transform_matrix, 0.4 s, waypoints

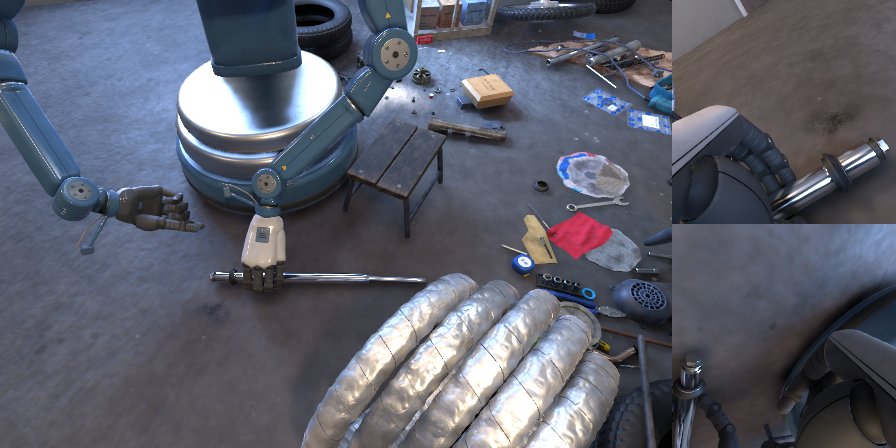R 436 -210 167, 24 93 -28, -74 -1 -67, 19, tips 21 38 177, 22 95 178, 9 62 106, -14 57 94, -30 56 85. L 528 -73 23, 4 -15 -99, -98 18 -7, 37, tips 21 -37 177, 30 -96 178, 6 -96 178, -18 -96 173, -39 -100 155. Camera 1190 78 1002, -64 8 -77, 15 99 -3
right matrix: 0.629 -0.739 0.242 0.436 -0.367 -0.007 0.930 -0.210 -0.686 -0.674 -0.276 0.167; gripper: 0.019; thumb: 0.021 0.038 0.177; index: 0.022 0.095 0.178; middle: 0.009 0.062 0.106; ring: -0.014 0.057 0.094; little: -0.030 0.056 0.085
left matrix: -0.188 -0.981 0.042 0.528 -0.972 0.180 -0.149 -0.073 0.139 -0.069 -0.988 0.023; gripper: 0.037; thumb: 0.021 -0.037 0.177; index: 0.030 -0.096 0.178; middle: 0.006 -0.096 0.178; ring: -0.018 -0.096 0.173; little: -0.039 -0.100 0.155

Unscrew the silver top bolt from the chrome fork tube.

right matrix: 0.629 -0.739 0.242 0.437 -0.367 -0.007 0.930 -0.210 -0.686 -0.674 -0.276 0.167; index: 0.021 0.095 0.178; middle: 0.009 0.062 0.105
left matrix: -0.188 -0.981 0.043 0.528 -0.972 0.179 -0.149 -0.073 0.139 -0.070 -0.988 0.023; gripper: 0.024; thumb: 0.021 -0.044 0.177; index: 0.030 -0.088 0.178; middle: 0.006 -0.088 0.178; ring: -0.018 -0.088 0.173; little: -0.039 -0.091 0.155
